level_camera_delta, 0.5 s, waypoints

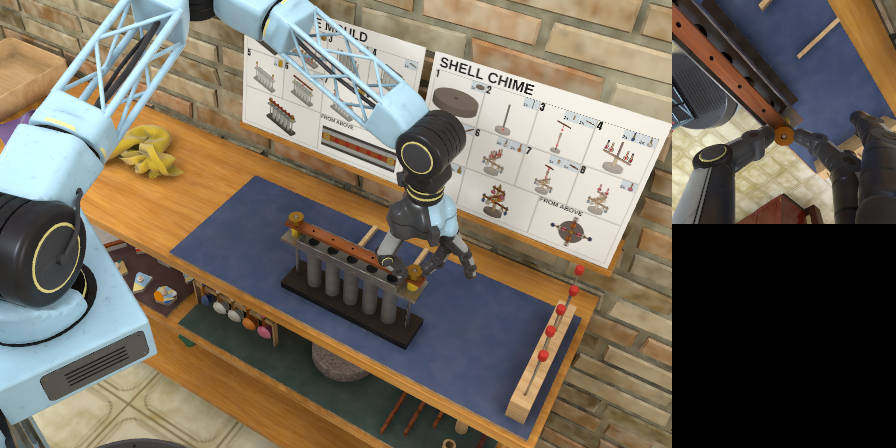R 154 874 787, 1 100 0, 97 -1 24, 23, tips 0 -24 175, 30 94 176, 0 22 178, -30 95 176. Camera 1078, 1 70 72, 100 -1 0

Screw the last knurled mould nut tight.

R500500500500515500485t500509497i500500500m500484494r500500500
